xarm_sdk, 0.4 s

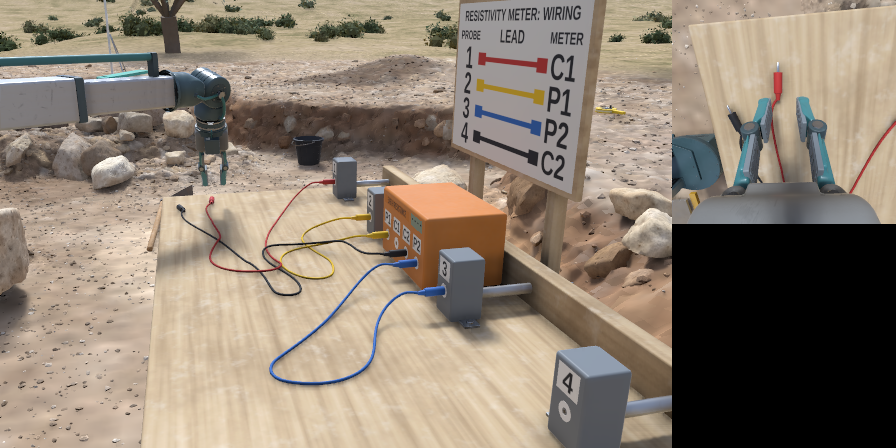R 725 518 69, 1 34 -94, 100 -5 0, 28. Base. Camera 654 -941 411, 23 92 -30, 97 -24 0
arm.set_servo_cartesian([724.7, 518.2, 68.9, -179.9, -19.7, 87.3])
arm.set_gripper_position(245)
base.move(0.0, 0.0, 0.0)

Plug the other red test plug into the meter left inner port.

arm.set_servo_cartesian([719.9, 526.1, 63.9, -179.9, -20.2, 88.3])
base.move(0.1, 0.0, 0.0)
